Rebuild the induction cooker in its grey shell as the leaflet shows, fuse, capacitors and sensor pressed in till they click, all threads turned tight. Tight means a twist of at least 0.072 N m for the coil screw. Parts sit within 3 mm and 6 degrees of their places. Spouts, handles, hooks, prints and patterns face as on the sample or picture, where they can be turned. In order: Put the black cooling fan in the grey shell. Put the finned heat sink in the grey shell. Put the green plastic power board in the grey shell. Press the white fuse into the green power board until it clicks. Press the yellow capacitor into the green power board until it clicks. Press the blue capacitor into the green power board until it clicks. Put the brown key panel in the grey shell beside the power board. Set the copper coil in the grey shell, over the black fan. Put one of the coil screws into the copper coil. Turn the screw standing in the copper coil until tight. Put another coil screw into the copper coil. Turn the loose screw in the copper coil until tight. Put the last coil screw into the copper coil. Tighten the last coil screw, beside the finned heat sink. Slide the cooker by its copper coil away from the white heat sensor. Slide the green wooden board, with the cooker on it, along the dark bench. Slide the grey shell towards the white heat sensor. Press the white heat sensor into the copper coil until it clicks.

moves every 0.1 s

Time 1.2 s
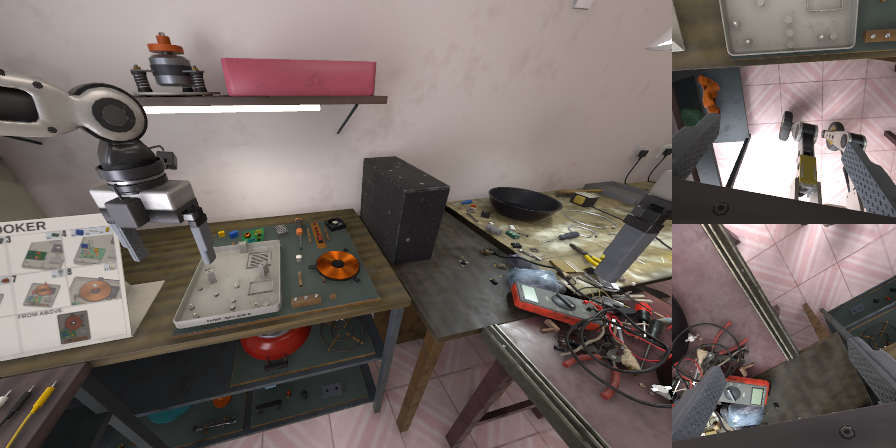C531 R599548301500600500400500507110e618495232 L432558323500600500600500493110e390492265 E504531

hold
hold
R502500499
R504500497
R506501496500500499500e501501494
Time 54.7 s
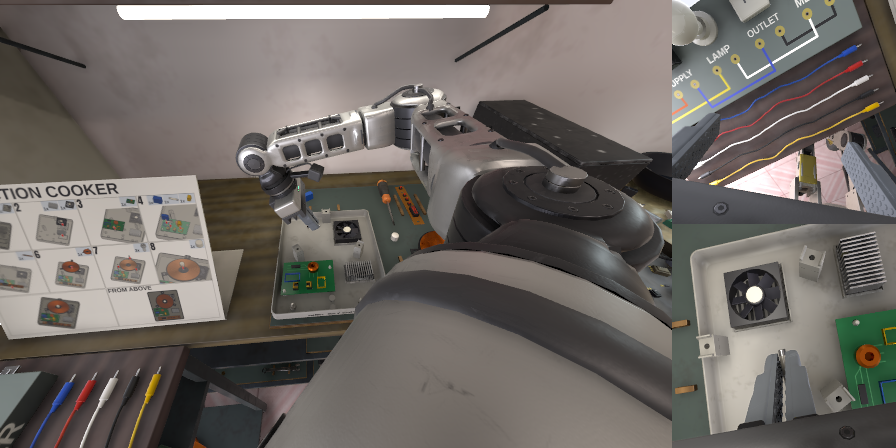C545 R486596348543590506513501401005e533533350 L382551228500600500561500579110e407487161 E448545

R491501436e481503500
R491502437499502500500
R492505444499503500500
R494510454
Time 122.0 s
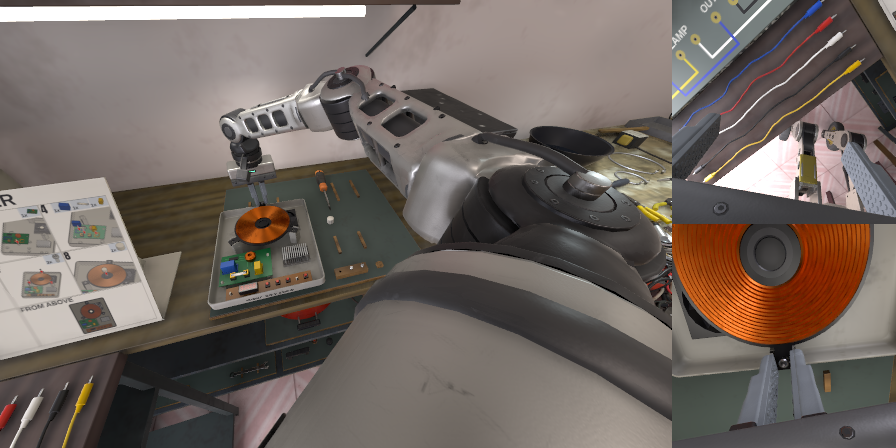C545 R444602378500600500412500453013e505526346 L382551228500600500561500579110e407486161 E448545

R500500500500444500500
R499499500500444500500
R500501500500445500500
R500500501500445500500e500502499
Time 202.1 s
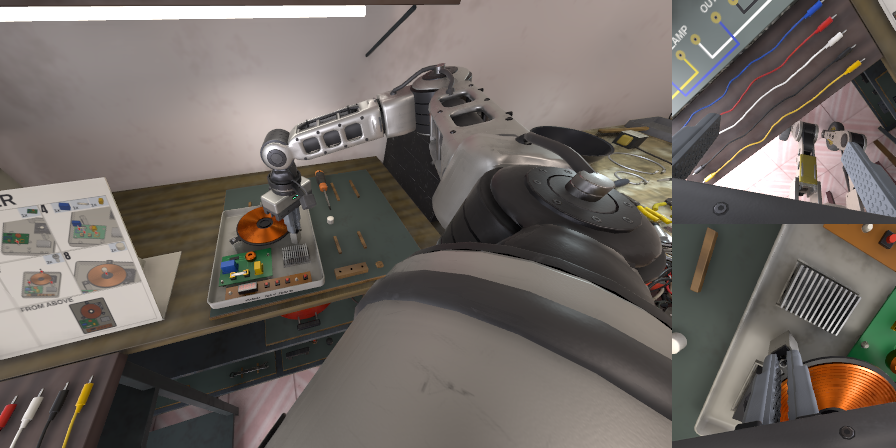C545 R471603352500600500435500424013e540526350 L382551228500600500561500579110e407486161 E448545

R500500500500511500500
hold
R500500500500496500500
R500498500500477500500
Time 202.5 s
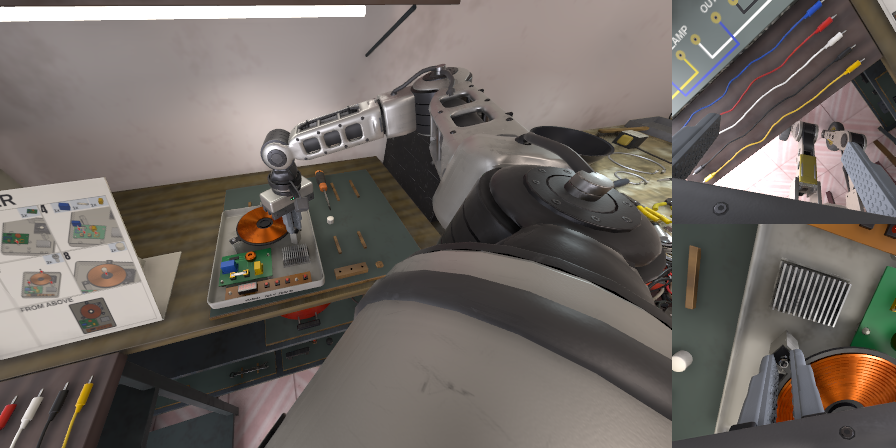C545 R471603352500600500429500430013e540527350 L382551228500600500561500579110e407486161 E448545

R500497500500456500500
R500498500500447500500e499498500
R500500500500446500500
R500500500500446500500
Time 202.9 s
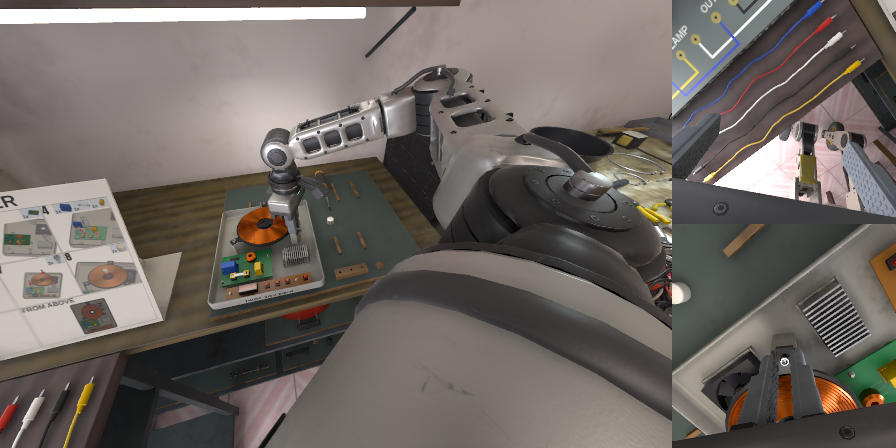C545 R471602352500600500494500400013e540527350 L382552228500600500561500579110e407487161 E448545

R500501500500446500500
R500500500500446500500e499497500 Le501500500
R500500500500446500500
R499499499500446500500
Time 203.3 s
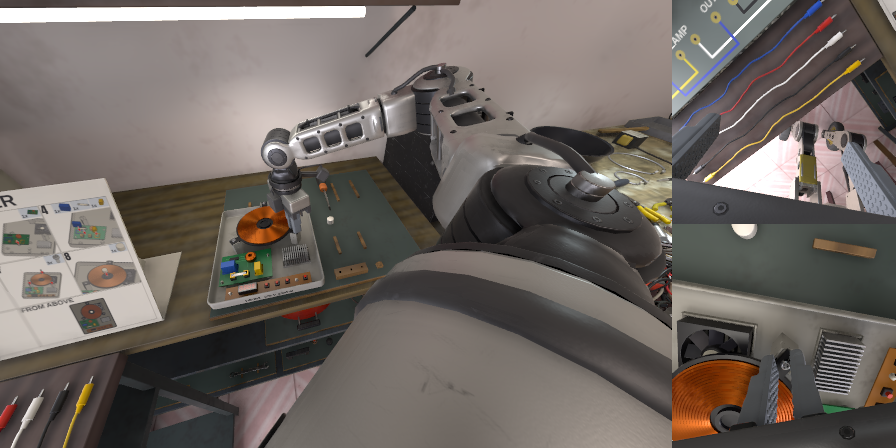C545 R472602352501600500569500427013e540526350 L382552228500600500561500579110e407486161 E448545

R498499498500445501500
R497499498499445501500e499498500 Le501500500
R499500499499446500500 Le499504499
R500500500500446500500
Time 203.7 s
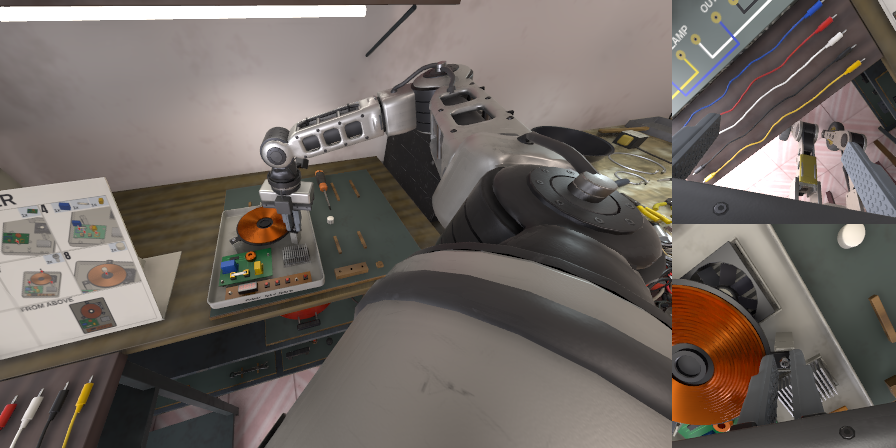C545 R471602352500600500600500491013e540526350 L382551228500600500561500579110e407486161 E448545

R500500500500445500500
R500500500500445500500
R500501500500446500500e499499500
R500502500500446500500
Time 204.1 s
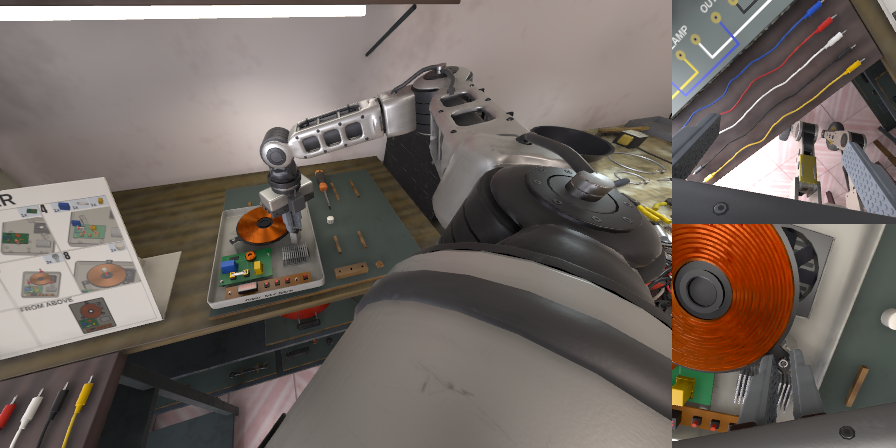C545 R471602352500600500567500574013e540526350 L382551228500600500561500579110e407487161 E448545

R500502500500450500500
R500502500500469500500
R500500500500489500500
hold
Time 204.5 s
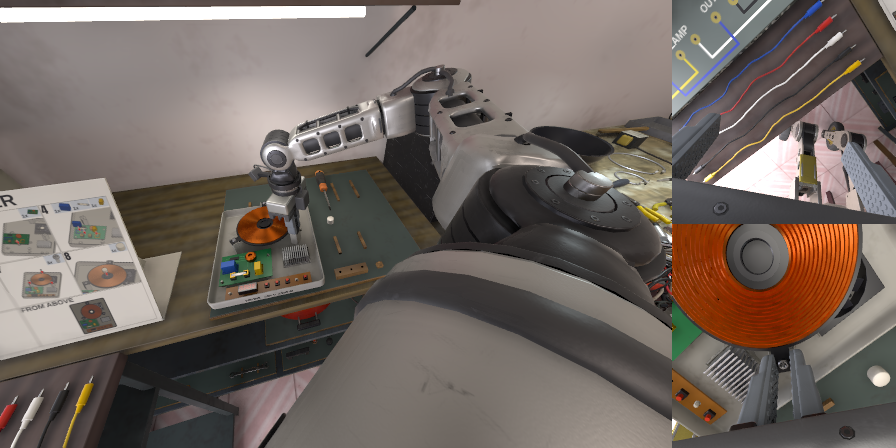C545 R471603352500600500524499597013e540527350 L382552228500600500561500579110e407487161 E448545

R500500500
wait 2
R501500499500500500497
hold
R501500500500500500497
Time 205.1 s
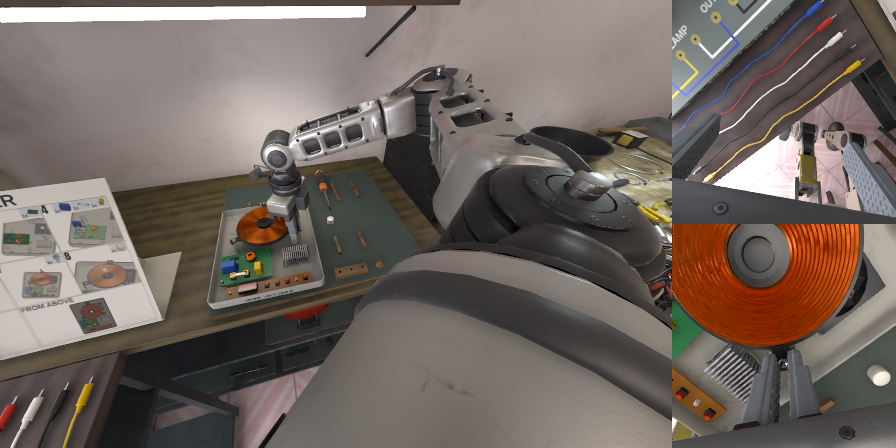C545 R472603351500600500525499597009e540527350 L382552228500600500561500579110e407487161 E448545

hold
R500500500500504500500
R500500500500523500500e499497500
R500500500500543500500
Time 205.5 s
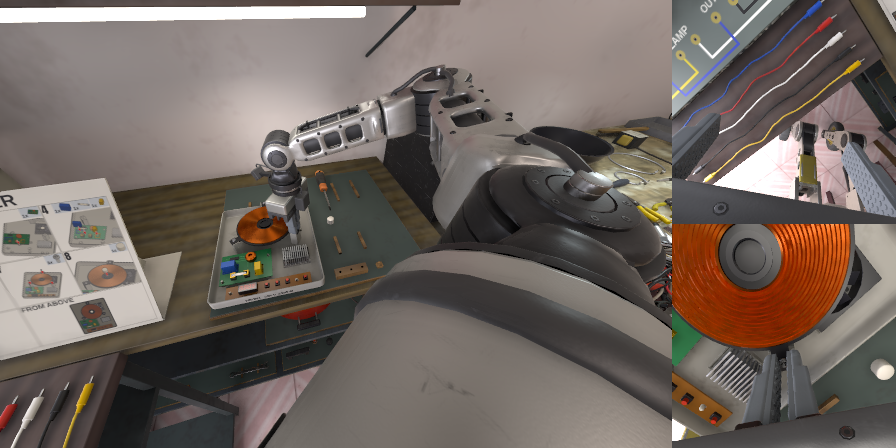C545 R472603351500600500539499592008e540527350 L382552228500600500561500579110e407487161 E448545

R500500500500552500500
R500500501500554500500
R500500501500554500500e500498500 Le501500500
R500500501500554500500
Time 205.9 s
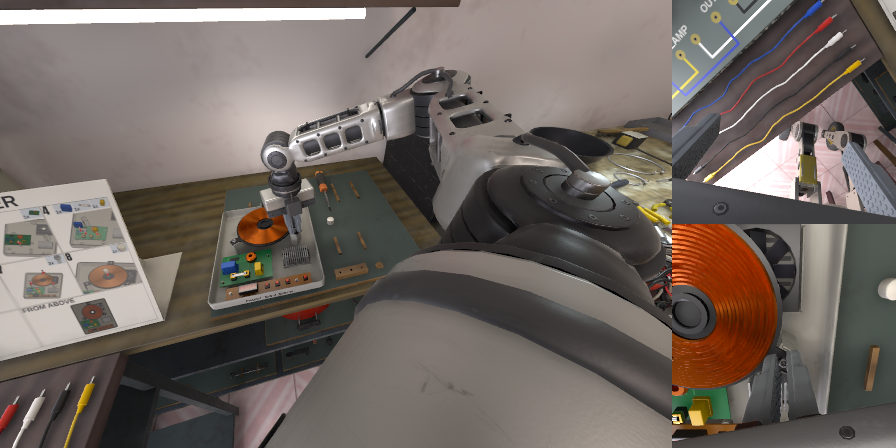C545 R471603351500600500593500536008e540527350 L382552228500600500561500579110e407487161 E448545

R500500501500555500500
R501500501501556500500
R501500501501555500500e500499499
R501500501500554500500
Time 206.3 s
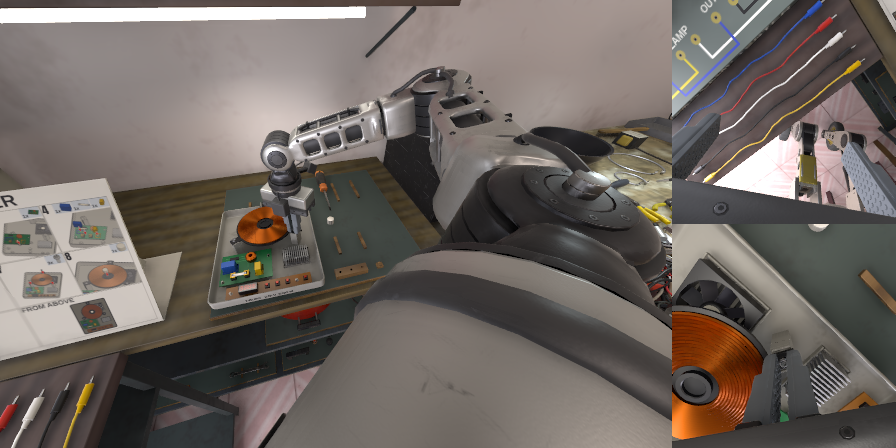C545 R471603351500600500590500456008e540527350 L382552228500600500561500579110e407487161 E448545

R501500501500554500500
R502500501500555500500e501498499
R502500501500557499500
R502500501500556499500
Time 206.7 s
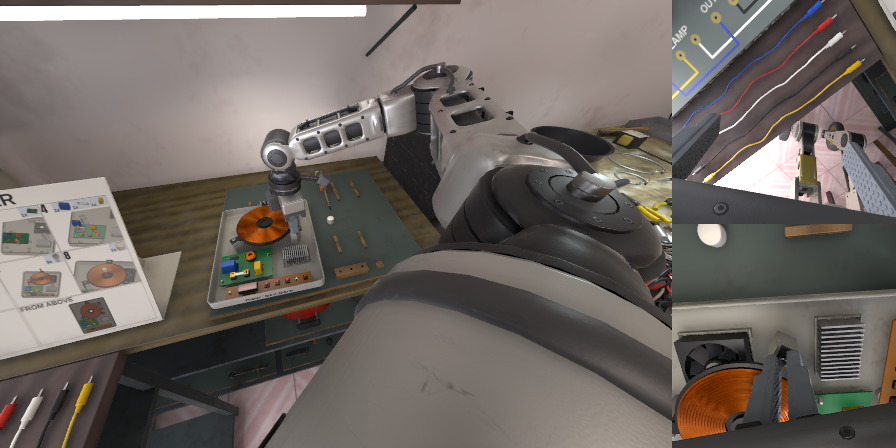C545 R471602351500600500530500405008e540526350 L382551228500600500561500579110e407486161 E448545

R502500500500555500500
R502500500500555500500
R502500500500555499500e500499500
R502500500500551499505
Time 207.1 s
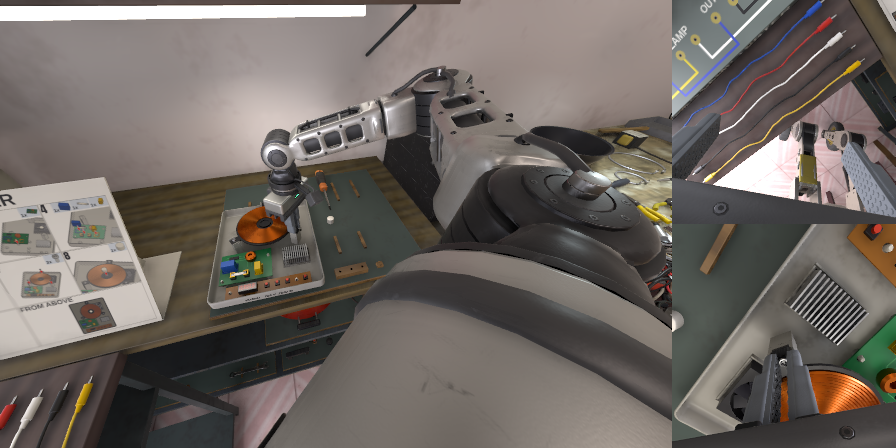C545 R471603351500600500450500413008e541527350 L382551228500600500561500579110e407486161 E448545

R502500499500532499500
R501500499500507500500
R500498500499479500500
R500497500499457500500e500496500 Le501500500
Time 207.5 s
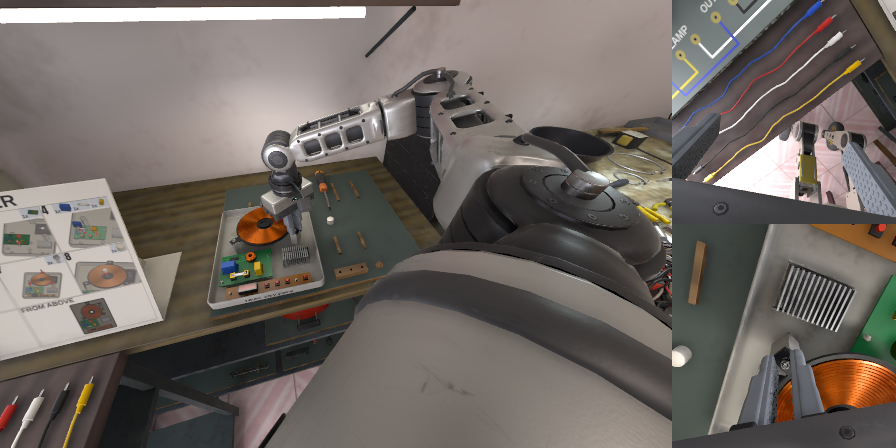C545 R472603351500600500438500421013e541528350 L382552228500600500561500579110e407487161 E448545

R500498500500447500500
R499499500500446500500
R500500500500446500500
R500500500500446500500e499499500
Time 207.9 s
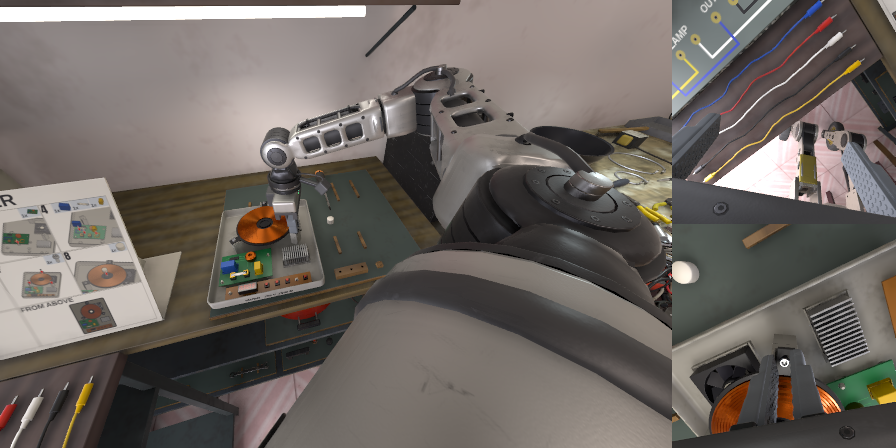C545 R472602351500600500514500401013e541527350 L382551228500600500561500579110e407486161 E448545

R500500500500446500500 Le499503499
R500500500500445500500e498499500
R500500500500445500500
R500500500500446500500
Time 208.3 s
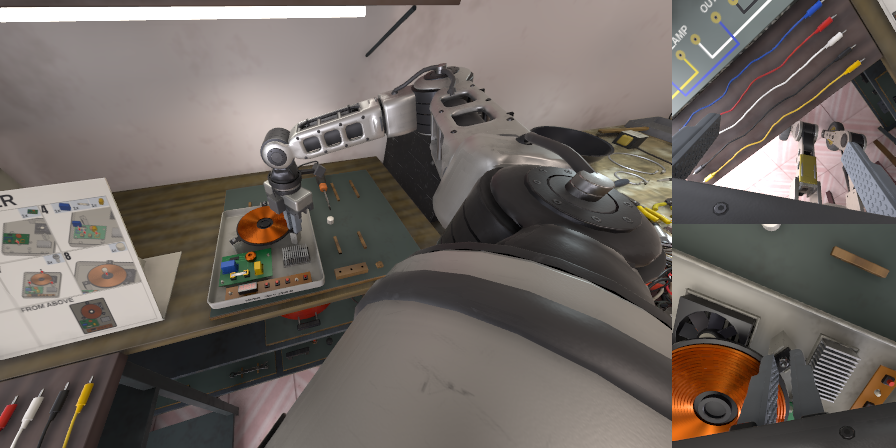C545 R472602351500600500583500444013e541527350 L382551228500600500561500579110e407487161 E448545

R500500500500446500500e500498500 Le501500500
R500500500500446500500
R500500500500446500500
R501500500500446500500
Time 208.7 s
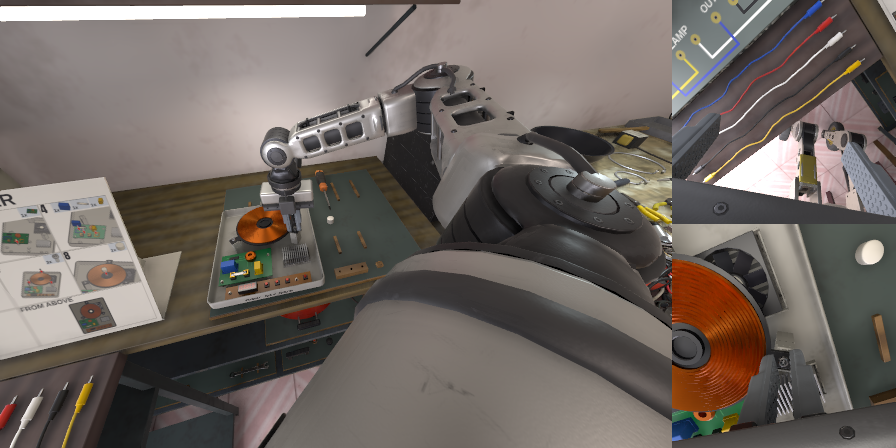C545 R472602351500600500598500522013e541526350 L382551228500600500561500579110e407487161 E448545

R500500500500446500500e499499500
R499500500500446500500
R499502500500446500500
R500503500500449500500
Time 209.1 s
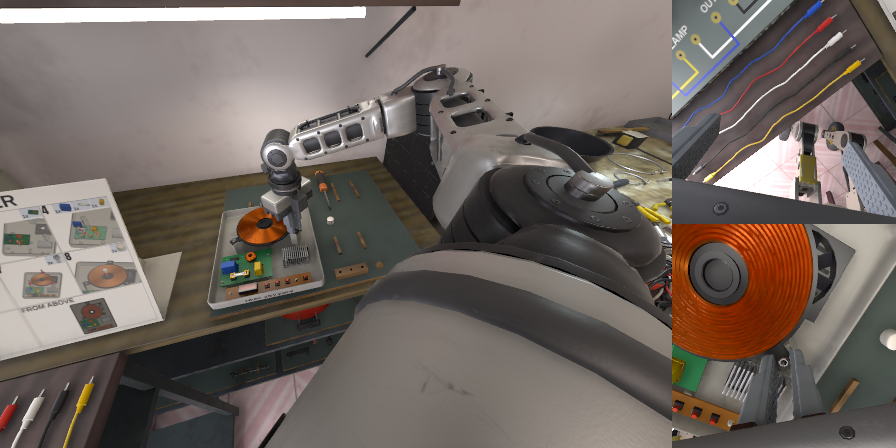C545 R471603351500600500551500586013e540527350 L382552228500600500561500579110e407487161 E448545

R501502500500468500500e499498500 Le501500500
hold
hold
hold
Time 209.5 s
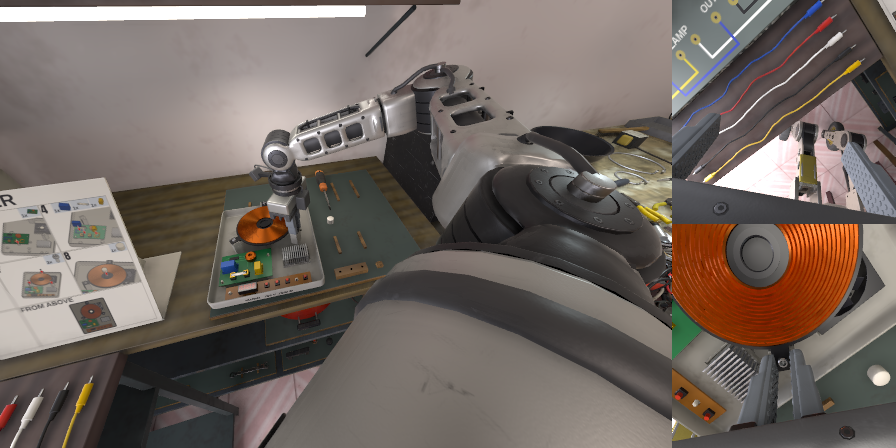C545 R472603351500600501525499597013e540526350 L382551228500600500561500579110e407486161 E448545

R499500500500500500497
hold
R500500500500500500497
hold
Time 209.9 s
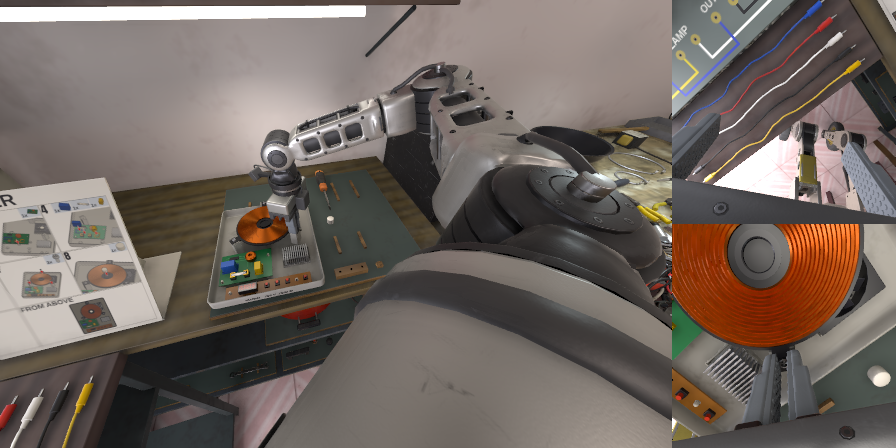C545 R471603351500600501524499597008e540526350 L382551228500600500561500579110e407486161 E448545

R501500500500504500500
R501500500500523500500
R501500500500543500500
R501500500500552500500
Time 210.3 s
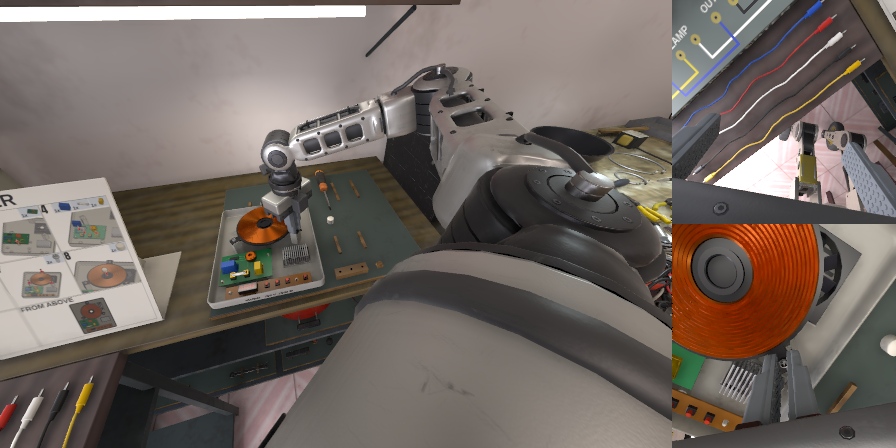C545 R472603351500600501563499577008e540526350 L382551228500600500561500579110e407486161 E448545

R501500500500554500500e500499500
R501500500500555500500 Le499502499
R501500500500554500500
R501500500500555500500e501499500 Le500502501
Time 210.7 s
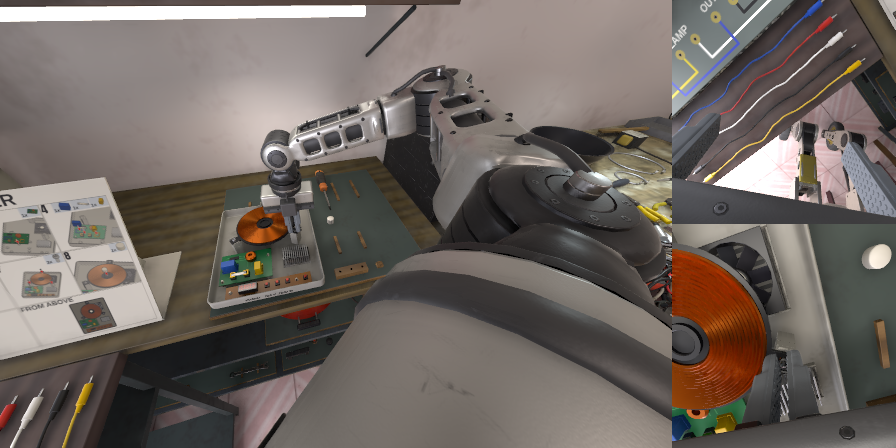C545 R471603351500600500600500507008e541527350 L382551228500600500561500579110e407487161 E448545

R501500500500556500500
R501500500500555500500
R501500500500554500500e501500500
R502500500500554500500
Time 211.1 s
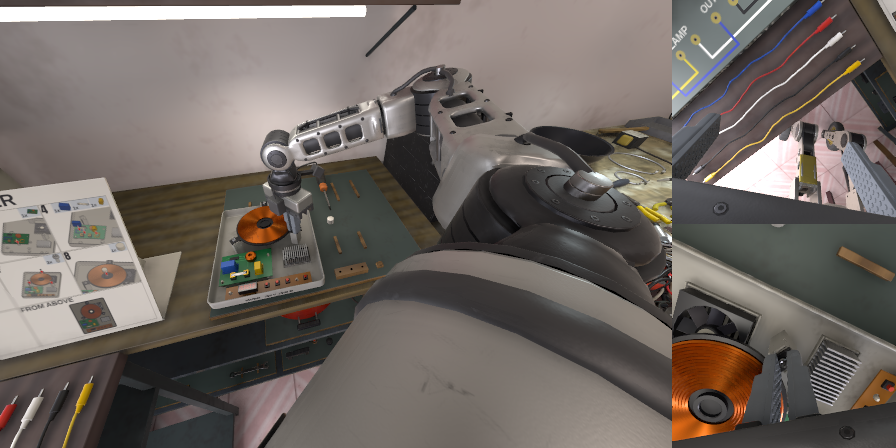C545 R471603351500600500573500432008e540527350 L382551228500600500561500579110e407487161 E448545

R502500500500555500500
R501500501500557500500e501499499
R499500500500556500500
R500500500500555500500
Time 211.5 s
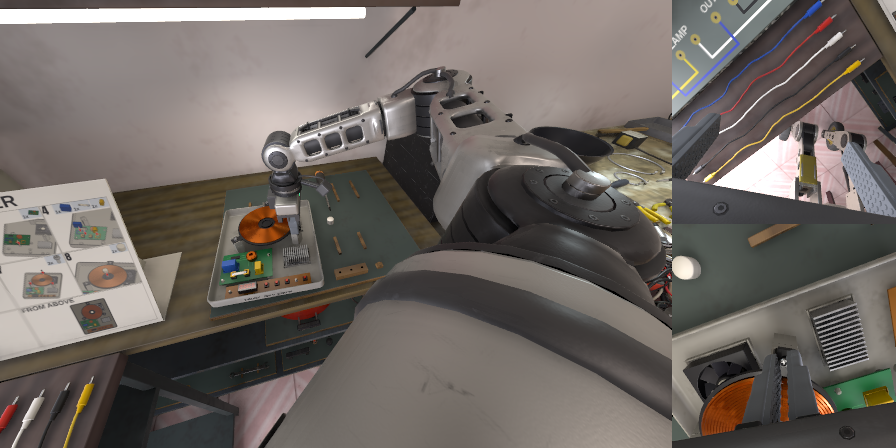C545 R472603351500600500509500400008e541527350 L382552228500600500561500579110e407487161 E448545

R500500500500555500500e500499500 Le501500500
R500500499500555500500
R499500499500551500505
R499500499500531500500
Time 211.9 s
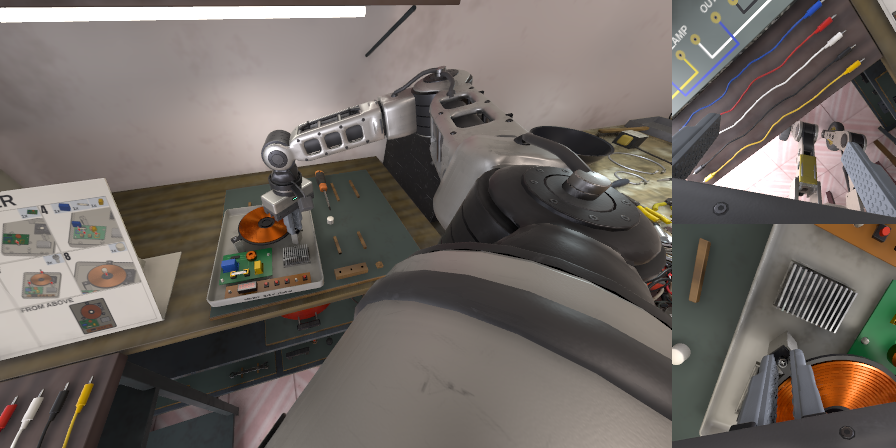C545 R472603351500600500430500428013e541527350 L382551228500600500561500579110e407486161 E448545

R500500500500511500500
R500500500
R500500500500496500500
R500498500500477500500
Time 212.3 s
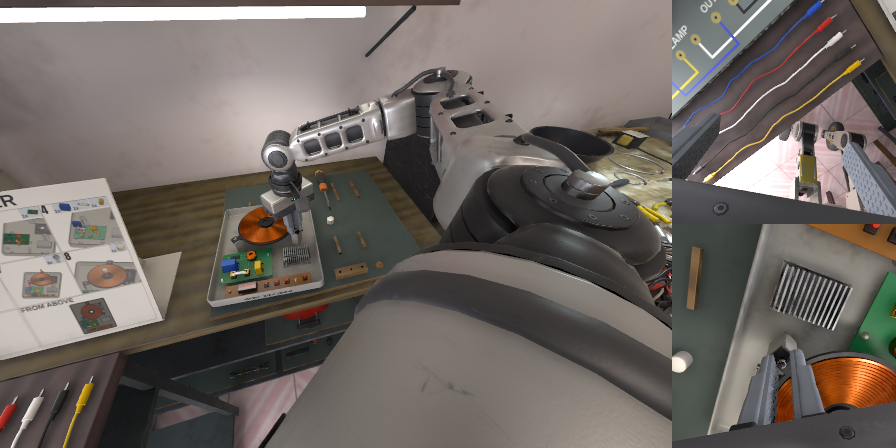C545 R472603351500600500432500426013e541528350 L382552228500600500561500579110e407486161 E448545

R500496500500456500500e499497499
R500498500500447500500e499497500
R499499500500446500500
R500500500500446500500
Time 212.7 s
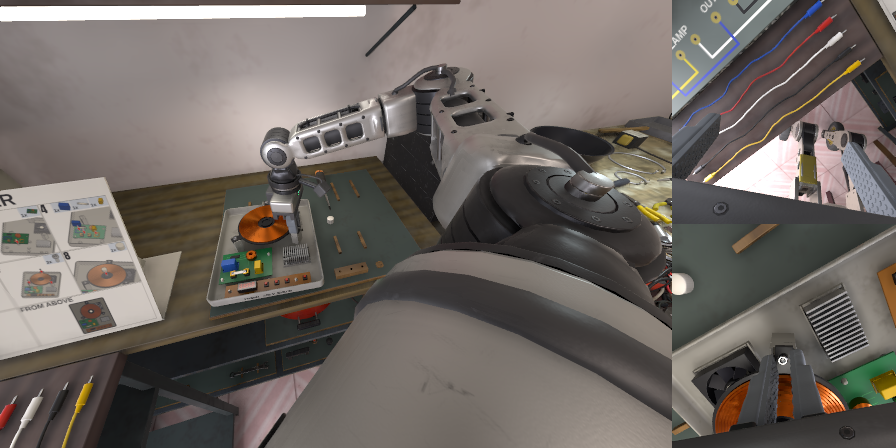C545 R472602351500600500504500400013e541527350 L382551228500600500561500579110e407486161 E448545

R500500500500446500500e500499500
R500500500500446500500
R500500500500446500500
R501501500500446500500e499499499
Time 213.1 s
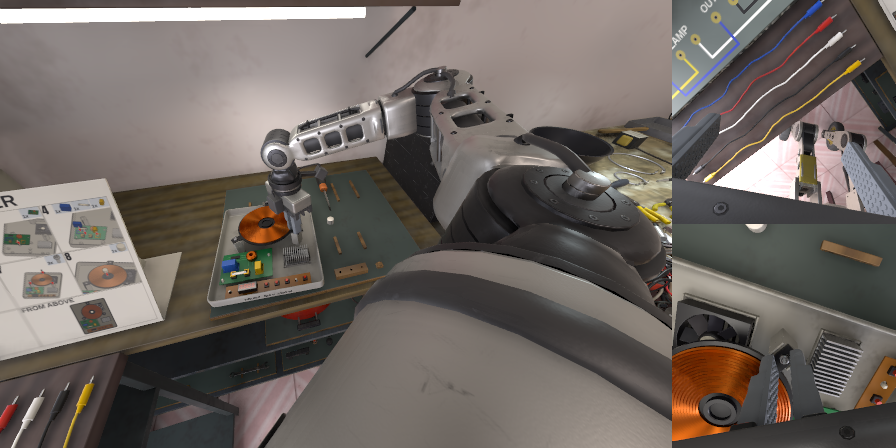C545 R472602351500600500576500435013e541527350 L382552228500600500561500579110e407486161 E448545

R500500500500446500500
R500500500500446500500
R500500500500446500500
R500500500500446500500e499498500
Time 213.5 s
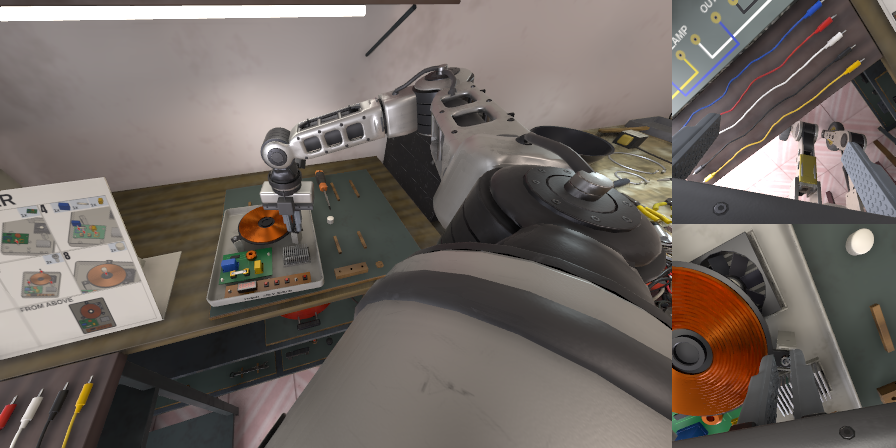C545 R472602351500600500599500511013e541527350 L382551228500600500561500579110e407486161 E448545

R500500500500445500500
R500500500500445500500
R500500500500446500500
R500502500500446500500e499498500 Le501500500
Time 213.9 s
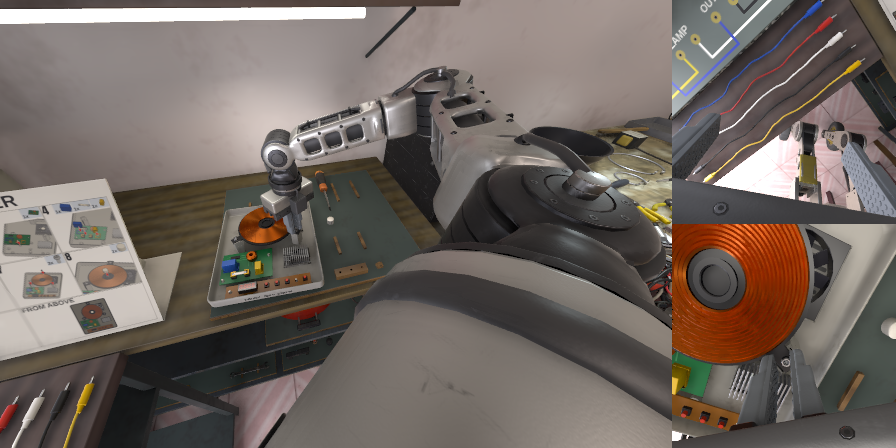C545 R472603351500600500559500581013e541527350 L382552228500600500561500579110e407487161 E448545

R500503500500450500500
R500502500500469500500
R500501500500489500500
hold
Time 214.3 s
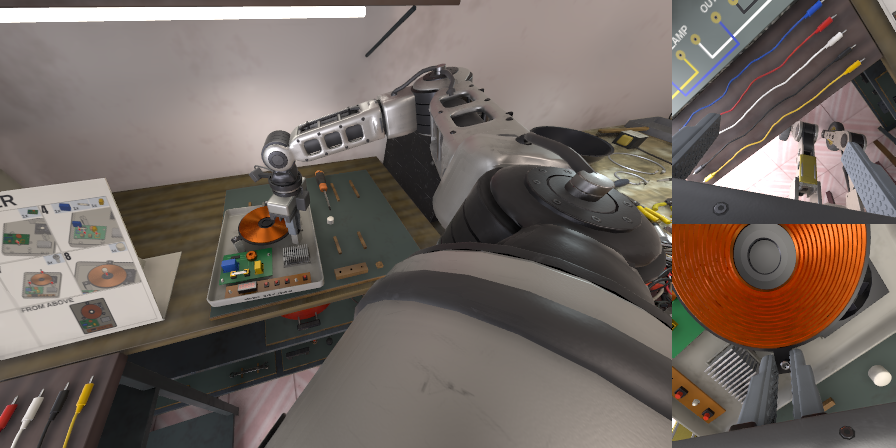C545 R472603351500600500524500597013e540527350 L382552228500600500561500579110e407486161 E448545

hold
R501500500
R502500500500500500497
hold
hold
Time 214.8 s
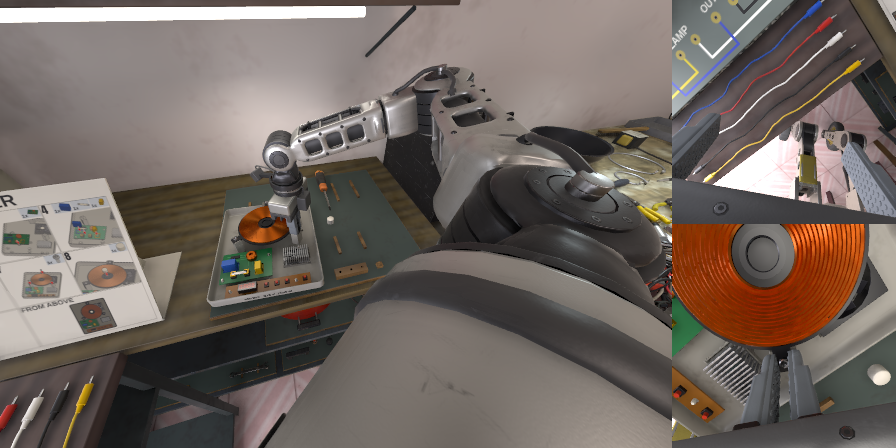C545 R472603351500600500524500597010e541527350 L382552228500600500561500579110e407486161 E448545

R500500500500500500497
hold
hold
R500500500500504500500
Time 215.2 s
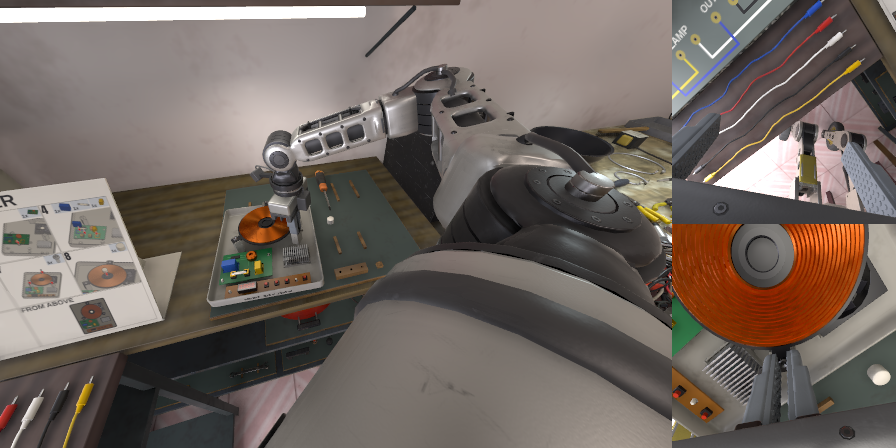C545 R472603351500600501525500597008e541527350 L382552228500600500561500579110e407486161 E448545

R500500500500523500500
R500500500500543500500
R500500500500552500500e499499500 Le501500500
R500500500500554500500 Le499503499
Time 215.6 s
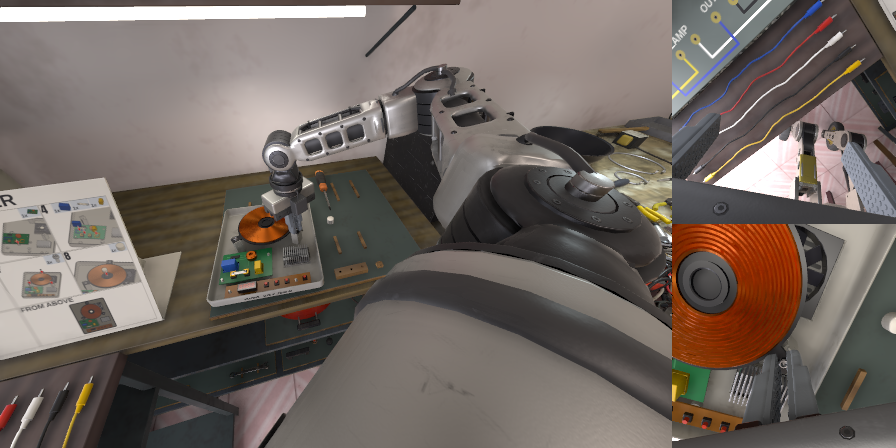C545 R472603351500600500578500563008e541526350 L382551228500600500561500579110e407486161 E448545

R500500500500555500500
R500500500500555500500
R500500500500554500500
R500500501500555500500e500498500 Le500500501
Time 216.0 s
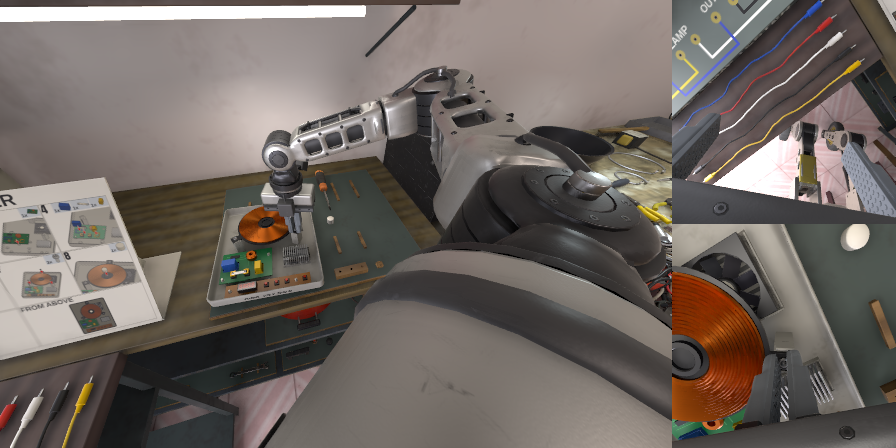C545 R472603351500600500600500496008e541527350 L382551228500600500561500579110e407487161 E448545

R500500501500555500500
R500500501500555500500
R501500501500554500500
R501500501500554500500e500497499
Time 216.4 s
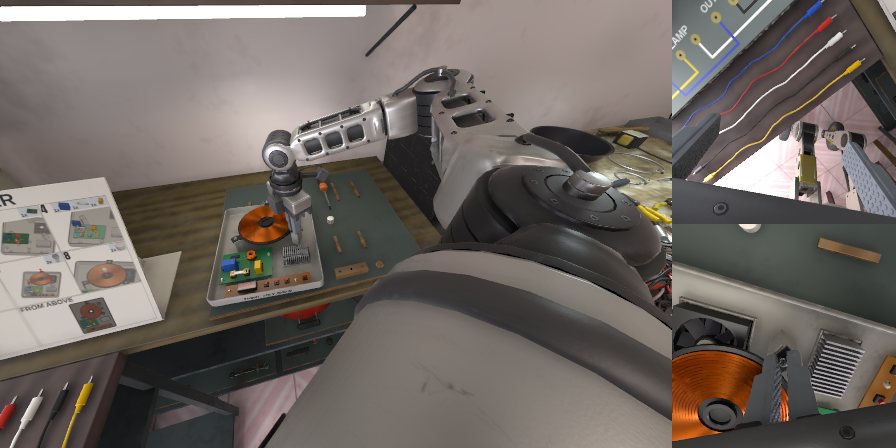C545 R472603351500600500559500419008e541527350 L382551228500600500561500579110e407487161 E448545

R501500501500557500500
R500500500500557499500
R500500500500556499500
R500500500500555500500
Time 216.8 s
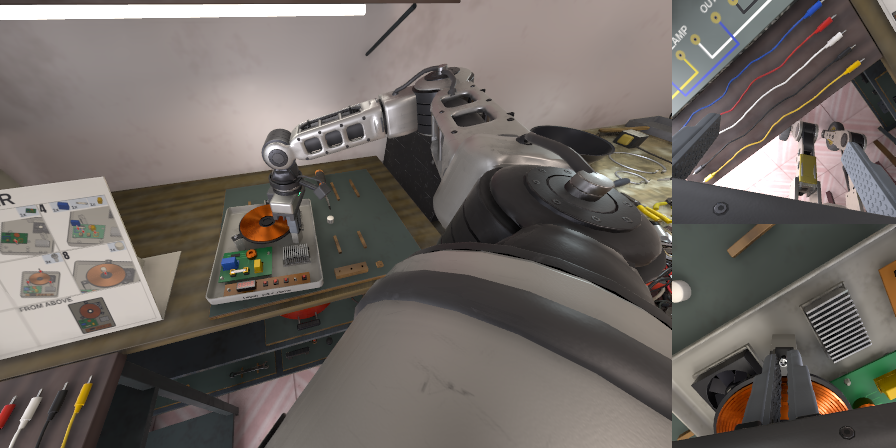C545 R472602351500600500479500402008e541527350 L382551228500600500561500579110e407486161 E448545

R500500499500555500500e500500500
R500500499500551500505
R500500499500531500500
R500500499500511500500
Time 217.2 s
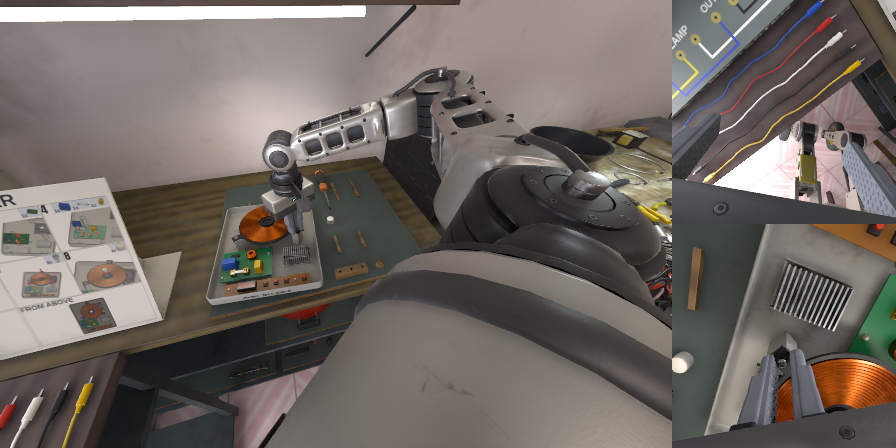C545 R472603351500600500428500431013e541527350 L382551228500600500561500579110e407487161 E448545

hold
R500499500500496500500
R500498500500477500500
R500496500500457500500e500496499
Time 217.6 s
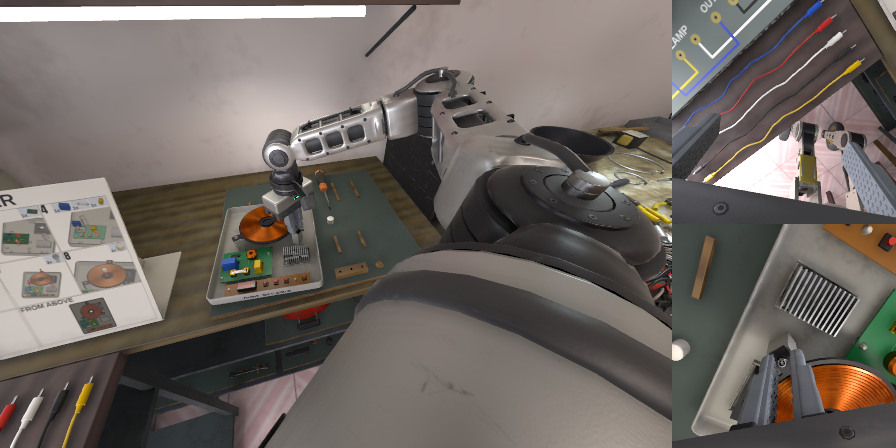C545 R472602351500600500446500416013e541527350 L382551228500600500561500579110e407487161 E448545

R500497500500447500500e499496500
R500499500500446500500
R500500500500446500500
R500500500500446500500
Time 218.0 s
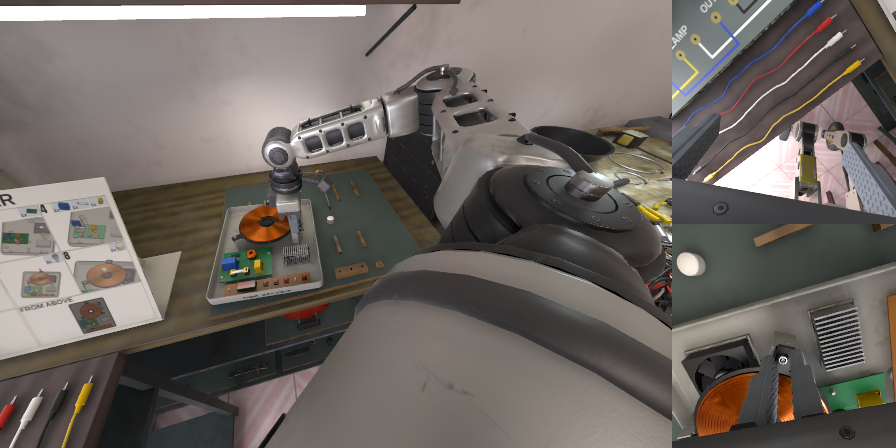C545 R472602351500600500524500403013e541527350 L382551228500600500561500579110e407487161 E448545

R500500500500446500500e499499500
R500500500500446500500
R500500500500445500500
R500501500500445500500e499498500 Le501500500
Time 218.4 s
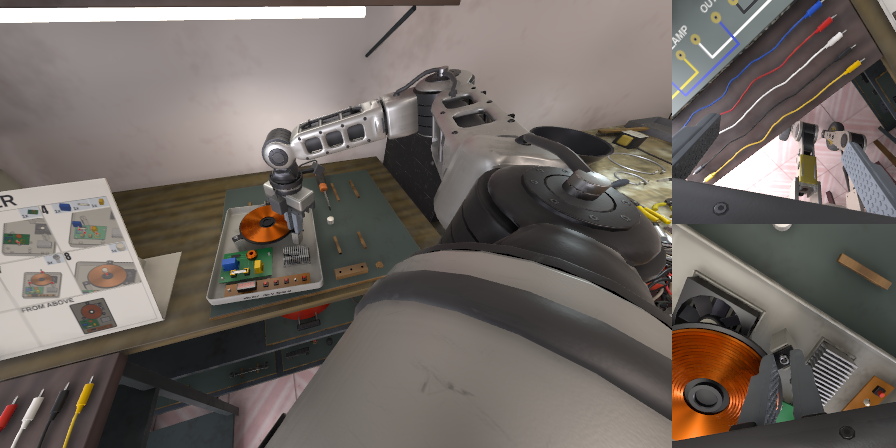C545 R472602351500600500588500452013e541527350 L382552228500600500561500579110e407487161 E448545

R500500500500446500500
R500500500500446500500
R500500500500446500500
R500500500500446500500e500499500
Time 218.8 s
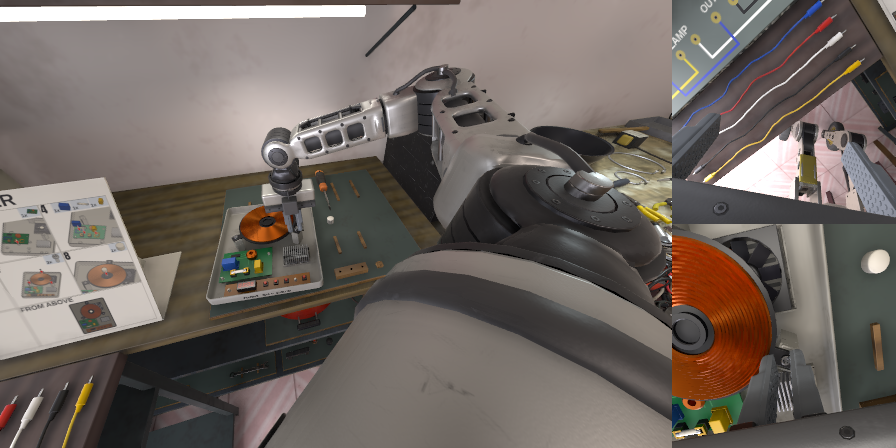C545 R472602351500600500595500532013e541527350 L382551228500600500561500579110e407486161 E448545

R500500500500446500500
R500500500500446500500
R500502500500446500500e499499500 Le501500500
R500504500500450500500 Le500503499
